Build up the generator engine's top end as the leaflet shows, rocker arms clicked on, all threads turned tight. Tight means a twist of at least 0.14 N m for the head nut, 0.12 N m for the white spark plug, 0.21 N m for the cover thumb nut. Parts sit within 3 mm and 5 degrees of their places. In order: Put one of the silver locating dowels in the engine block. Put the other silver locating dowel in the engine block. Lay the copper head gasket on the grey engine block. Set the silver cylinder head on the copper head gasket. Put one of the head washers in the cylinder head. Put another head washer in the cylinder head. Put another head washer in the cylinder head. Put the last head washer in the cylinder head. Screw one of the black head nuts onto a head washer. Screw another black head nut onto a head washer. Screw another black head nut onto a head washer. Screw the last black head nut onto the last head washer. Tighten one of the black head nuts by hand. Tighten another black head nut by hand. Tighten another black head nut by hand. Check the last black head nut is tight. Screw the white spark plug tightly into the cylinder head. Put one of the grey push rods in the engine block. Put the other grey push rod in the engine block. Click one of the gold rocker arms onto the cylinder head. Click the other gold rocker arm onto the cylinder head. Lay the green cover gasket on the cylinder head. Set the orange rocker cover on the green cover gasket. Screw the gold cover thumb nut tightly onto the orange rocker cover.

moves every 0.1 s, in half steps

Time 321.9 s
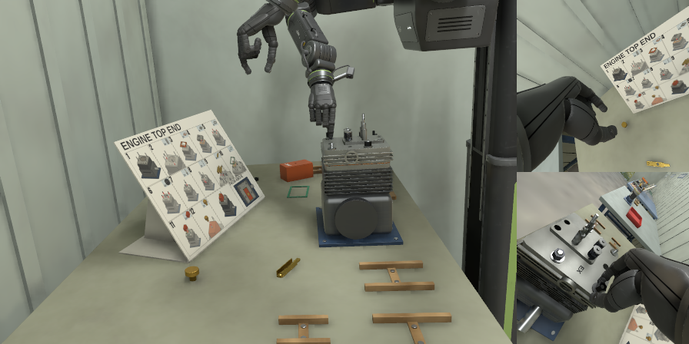C516 R539556520500600500493500400007t514527605i513558606m506536561r492533554l482533550e534474608 L501512474500600500600500491014t512479604i513441606m505463562r492467555l482467550e567473409

R476500466i499493499
R506498464e494526478
R531498478i500499500m500500501
R545498488
R549498495i500501500
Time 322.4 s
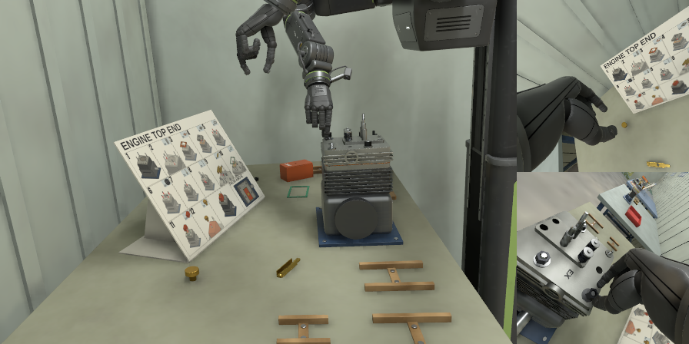C516 R538556516500600500492500400006t507525604i513551606m505537562r492534555l482533550e533477605 L501512474500600500600500490014t512479604i513441606m505463562r492467555l482467550e567472409

R543498516t507502500
R531498538t511506500
R504498537t509508499
R478500525t502503500
R460500516t499500500
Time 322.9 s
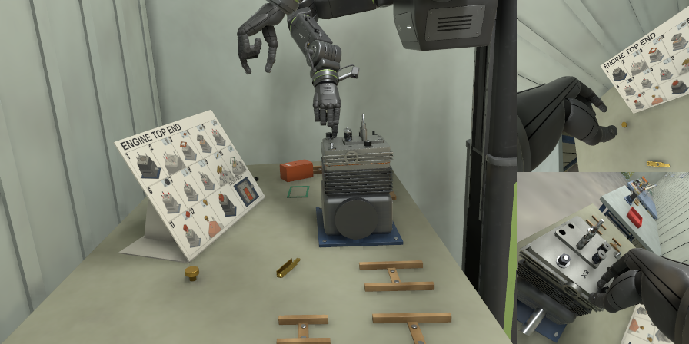C516 R542556520500600500492500400004t515527604i513552606m505537562r492534555l482533550e535479610 L501512474500600500600500491014t512479604i513441606m505463562r492467555l482467550e567472409

R454500508t497499500
R460500489
R476500466i500493498
R505498466i500497499
R529498477
